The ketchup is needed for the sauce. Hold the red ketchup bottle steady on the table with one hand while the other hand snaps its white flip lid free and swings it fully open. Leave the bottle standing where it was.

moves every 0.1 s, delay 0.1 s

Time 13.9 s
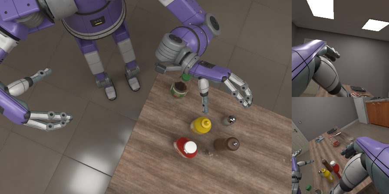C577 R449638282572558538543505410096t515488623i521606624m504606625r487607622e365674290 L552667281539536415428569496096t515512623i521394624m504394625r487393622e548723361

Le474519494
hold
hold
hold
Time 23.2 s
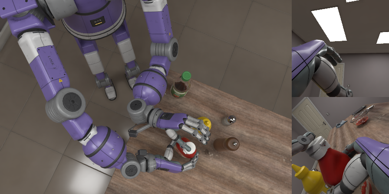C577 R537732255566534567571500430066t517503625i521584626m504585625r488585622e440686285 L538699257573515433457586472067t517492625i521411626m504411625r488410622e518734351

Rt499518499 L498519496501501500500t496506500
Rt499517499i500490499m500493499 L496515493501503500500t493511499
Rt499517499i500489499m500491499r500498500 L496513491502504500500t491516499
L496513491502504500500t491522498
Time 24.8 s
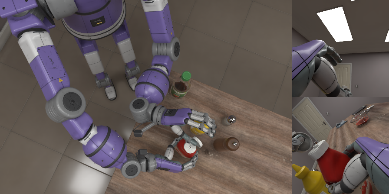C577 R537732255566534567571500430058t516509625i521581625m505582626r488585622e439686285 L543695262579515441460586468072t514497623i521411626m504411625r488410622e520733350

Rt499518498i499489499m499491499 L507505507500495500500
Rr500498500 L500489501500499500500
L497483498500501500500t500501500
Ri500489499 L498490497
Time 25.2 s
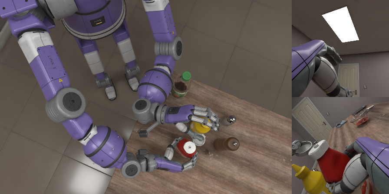C577 R537732255566534567571500430056t516510624i521580625m504581626r488585622e439686285 L547696266584515447462586465070t515495624i521411626m504411625r488410622e522733350

Rm500492499
Ri500489499
Rm500492499
Rt499514499i500493500m500496499r500501500 L499498501
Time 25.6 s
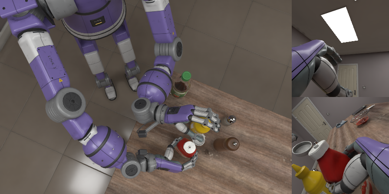C577 R537732255566534567571500430055t516510624i521579625m505581626r488585622e439686285 L546693265583515446462586465070t515496624i521411626m504411625r488410622e522732349

Rt499498502i500508502m499508501r500510501 L498494502
Rt499483500i500518501m499521500r500518500 L497491504
Rt499481498i500520499m499522499 L495491506
Rt499482496i500517497m500517498r500512499 L492492509
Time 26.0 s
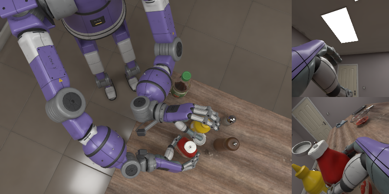C577 R537733255566534567571500430088t515495625i521597627m504599626r488601622e439686285 L545690266583515446462586465070t515496624i521411626m504411625r488410622e521732349

R499499500t500491498m500507499 L490492511
Rt500498500 L489493512
L488493513
L487494514
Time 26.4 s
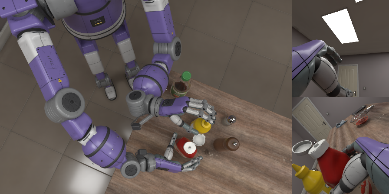C577 R537732255566534567571500430096t515487623i521606624m504606625r488607622e439685284 L540687271583515446462586465070t515496624i521411626m504411625r488410622e520734351

L487495514
R500501501 L487496514e498503504
L487495514
R496499497 L488496514
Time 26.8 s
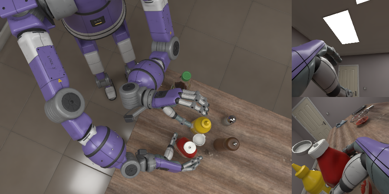C577 R537732255566534567571500430096t515488623i521606624m504606625r488607622e439685284 L535685277583515446462586465070t515496624i521411626m504411625r488410622e519735352

R491497492 L489497513
R484493484 L490498510
R477488477 L491498509
R474483474 L494499507
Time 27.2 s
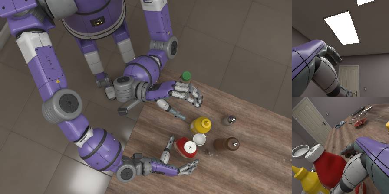C577 R531730249566534567571500430096t515488623i521606624m504606625r488607622e436684283 L530684282583515446462586465070t515496624i521411626m504411625r488410622e517736354

R475481475 L496499505
R483485483
R492493492 L499500501
hold
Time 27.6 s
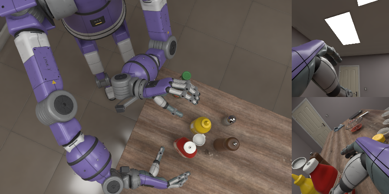C577 R523724242566535567571500429096t515488623i521606624m504606625r488607622e434682282 L529683283583515446462586465070t515496624i521411626m504411625r488410622e516737354

hold
hold
hold
hold
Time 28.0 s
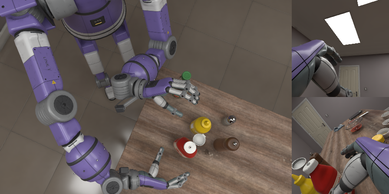C577 R523724242566534567571500430096t515488623i521606624m504606625r488607622e434682282 L529683283583515446462586465070t515496624i521411626m504411625r488410622e516737354

hold
R500500500
hold
hold
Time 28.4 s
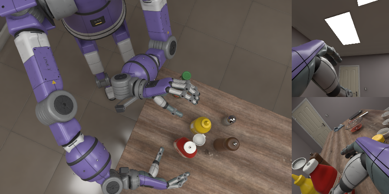C577 R523724242566534567571500430096t515488623i521606624m504606625r488607622e434682282 L529683283583515446462586465070t515496624i521411626m504411625r488410622e516737354

hold
hold
hold
hold
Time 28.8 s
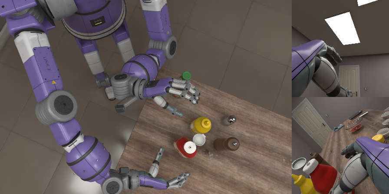C577 R523724242566534567571500430096t515488623i521606624m504606625r488607622e434682282 L529683283583515446462586465070t515496624i521411626m504411625r488410622e516737354

done
